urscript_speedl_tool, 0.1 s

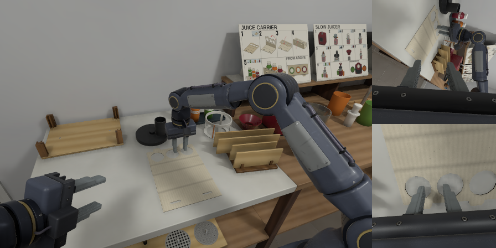R 1 545 629, 1 100 0, -94 1 -34, 32. L -164 351 259, 40 50 77, 15 -86 48, 46. Base. Camera 569, 3 56 83, 100 -5 0

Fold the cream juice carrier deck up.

speedl(in_tool([0.001, 0.001, 0.040, -0.03, -0.03, 0.00]), a=5) # right
rq_move(181) # right
speedl(in_tool([0.000, 0.000, 0.000, 0.00, 0.00, 0.00]), a=5) # left
rq_move(149) # left
set_base([0.000, 0.000, 0.00])
